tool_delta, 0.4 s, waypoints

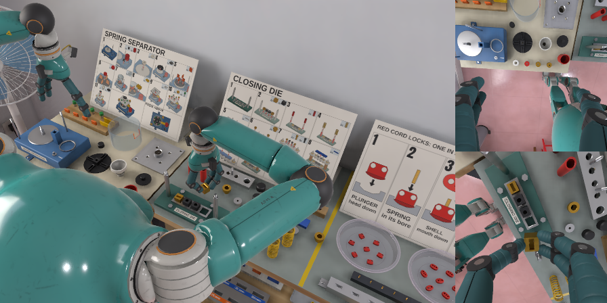R -42 853 731, 0 100 0, 78 0 62, 15, tips 0 -16 145, 12 17 147, -12 17 147. L -416 666 852, 0 100 0, 87 0 -49, 126, tips 0 75 145, 12 -74 147, -12 -74 147. Base. Camera 1794, 2 70 71, 100 -3 0

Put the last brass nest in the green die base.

R502498581500501456485t500510496i500491497m500491497 L500500500 B500500500
